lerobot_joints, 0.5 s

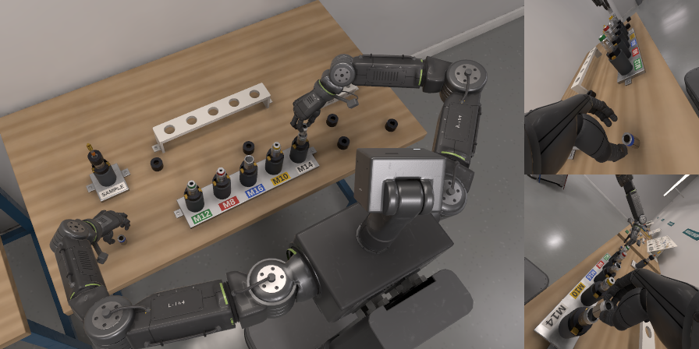R joints 102 53 -108 107 122 -53 -49, 464 -132 192, 0 0 -100, 0 100 0, 13, tips 13 26 105, 20 52 105, 5 52 105, -9 36 47, -18 35 43. L joints 82 80 -106 78 134 -55 -82, 457 456 73, 0 0 -100, -50 87 0, 37, tips 12 -14 105, 20 -64 106, 5 -64 106, -8 -33 55, -18 -33 50. Torso joints 772. Base. Camera -79 367 1284, 38 -26 -89, -48 -87 5
{"right_j1.pos": 101.8, "right_j2.pos": 53.0, "right_j3.pos": -107.6, "right_j4.pos": 106.6, "right_j5.pos": 122.1, "right_j6.pos": -52.9, "right_j7.pos": -49.2, "right_grip.pos": 16, "right_thumb_x.pos": 12.6, "right_thumb_y.pos": 26.2, "right_thumb_z.pos": 104.6, "right_index_x.pos": 20.0, "right_index_y.pos": 52.0, "right_index_z.pos": 105.0, "right_middle_x.pos": 5.1, "right_middle_y.pos": 51.9, "right_middle_z.pos": 104.8, "right_ring_x.pos": -8.8, "right_ring_y.pos": 35.8, "right_ring_z.pos": 46.8, "right_little_x.pos": -18.1, "right_little_y.pos": 34.8, "right_little_z.pos": 42.7, "left_j1.pos": 82.1, "left_j2.pos": 79.9, "left_j3.pos": -105.5, "left_j4.pos": 78.3, "left_j5.pos": 134.2, "left_j6.pos": -55.1, "left_j7.pos": -82.5, "left_grip.pos": 46, "left_thumb_x.pos": 12.3, "left_thumb_y.pos": -14.3, "left_thumb_z.pos": 104.8, "left_index_x.pos": 20.4, "left_index_y.pos": -63.8, "left_index_z.pos": 105.6, "left_middle_x.pos": 5.4, "left_middle_y.pos": -63.8, "left_middle_z.pos": 105.7, "left_ring_x.pos": -8.0, "left_ring_y.pos": -33.4, "left_ring_z.pos": 55.0, "left_little_x.pos": -17.8, "left_little_y.pos": -33.1, "left_little_z.pos": 49.9, "t1.pos": 772.4, "forward.pos": 0.0, "left.pos": 0.0, "turn_left.pos": 0.0}

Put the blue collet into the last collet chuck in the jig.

{"right_j1.pos": 101.1, "right_j2.pos": 53.4, "right_j3.pos": -107.9, "right_j4.pos": 107.0, "right_j5.pos": 121.2, "right_j6.pos": -51.9, "right_j7.pos": -49.6, "right_grip.pos": 0, "right_thumb_x.pos": 13.6, "right_thumb_y.pos": 38.1, "right_thumb_z.pos": 101.3, "right_index_x.pos": 18.9, "right_index_y.pos": 46.2, "right_index_z.pos": 103.2, "right_middle_x.pos": 5.0, "right_middle_y.pos": 47.1, "right_middle_z.pos": 103.0, "right_ring_x.pos": -8.9, "right_ring_y.pos": 36.0, "right_ring_z.pos": 46.4, "right_little_x.pos": -17.5, "right_little_y.pos": 34.0, "right_little_z.pos": 43.4, "left_j1.pos": 79.2, "left_j2.pos": 78.5, "left_j3.pos": -105.8, "left_j4.pos": 76.7, "left_j5.pos": 136.2, "left_j6.pos": -53.0, "left_j7.pos": -85.2, "left_grip.pos": 29, "left_thumb_x.pos": 12.3, "left_thumb_y.pos": -21.2, "left_thumb_z.pos": 104.8, "left_index_x.pos": 20.4, "left_index_y.pos": -56.7, "left_index_z.pos": 105.6, "left_middle_x.pos": 5.4, "left_middle_y.pos": -56.7, "left_middle_z.pos": 105.8, "left_ring_x.pos": -8.0, "left_ring_y.pos": -33.4, "left_ring_z.pos": 55.1, "left_little_x.pos": -17.3, "left_little_y.pos": -33.3, "left_little_z.pos": 50.0, "t1.pos": 772.4, "forward.pos": 0.1, "left.pos": 0.0, "turn_left.pos": 0.0}
